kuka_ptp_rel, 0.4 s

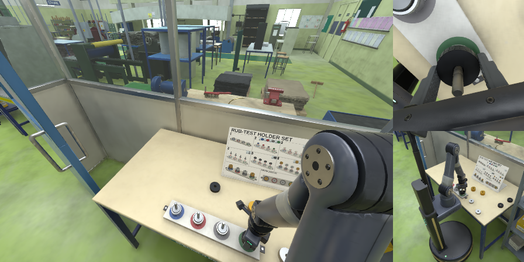R joints -15 29 131 1 20 -58, 290 63 52, 0 1 -100, 95 -31 0, 57. Torso joints 534. Base. Camera 21 186 753, 74 29 -61, 37 -93 0

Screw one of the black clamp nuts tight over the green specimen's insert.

PTP_REL {A1 -0.09, A2 -0.01, A3 0.07, A4 0.06, A5 -0.15, A6 2.75}
GRIP(46.9)
